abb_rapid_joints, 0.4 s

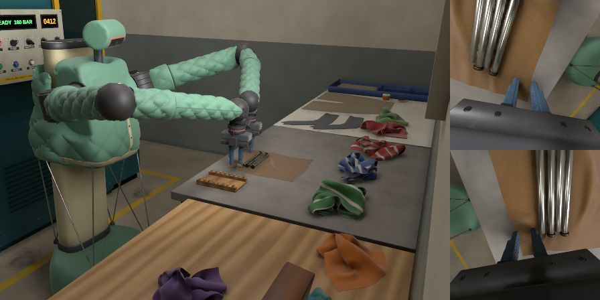R joints 104 24 -105 103 -80 78 158, 731 36 813, 0 0 -100, 99 14 0, 24. L joints 115 46 -119 115 101 -73 -14, 697 194 813, 0 0 -100, -98 -21 0, 24. Torso joints 458. Base. Camera 1479 -1346 1393, -47 82 -32, 86 51 2
T_ROB_R: MoveAbsJ [103.8,24.4,-104.7,102.8,-80.0,78.5,157.7], vmax, fine, tool0;
T_ROB_R: g_MoveTo 23.7;
T_ROB_L: MoveAbsJ [115.2,45.9,-119.0,115.5,101.2,-73.3,-14.1], vmax, fine, tool0;
T_ROB_L: g_MoveTo 24.0;
Set_torso [457.8];
Set_base [0.0,0.0,0.0];

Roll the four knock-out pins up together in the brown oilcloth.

T_ROB_R: MoveAbsJ [103.6,24.3,-104.8,102.7,-80.1,78.4,157.6], vmax, fine, tool0;
T_ROB_R: g_MoveTo 20.7;
T_ROB_L: MoveAbsJ [115.0,45.8,-119.0,115.3,101.3,-73.1,-14.2], vmax, fine, tool0;
T_ROB_L: g_MoveTo 21.1;
